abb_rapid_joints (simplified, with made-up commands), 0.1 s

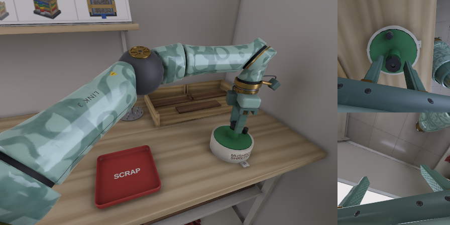R joints 124 15 64 107 18 127 6, 207 -580 1108, 0 0 -100, 0 100 0, 110. L joints 117 13 -106 54 -106 107 -53, 640 127 986, 0 0 -100, -84 -54 0, 44. Torso joints 244. Base. Head 37 33. Camera 179 53 1298, 67 50 -54, 60 -80 0
T_ROB_R: MoveAbsJ [124.4,14.6,64.1,106.6,18.2,126.6,6.2], v10, fine, tool0;
T_ROB_R: g_MoveTo 110.0;
T_ROB_L: MoveAbsJ [116.7,13.1,-105.9,54.0,-105.5,107.3,-52.9], v10, fine, tool0;
T_ROB_L: g_MoveTo 44.0;
Set_torso [243.9];
Set_base [0.0,0.0,0.0];
Set_head [36.6,32.8];

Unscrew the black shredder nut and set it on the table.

T_ROB_L: MoveAbsJ [116.6,13.4,-105.6,54.3,-105.4,106.9,-52.6], v20, fine, tool0;
T_ROB_L: g_MoveTo 4.0;
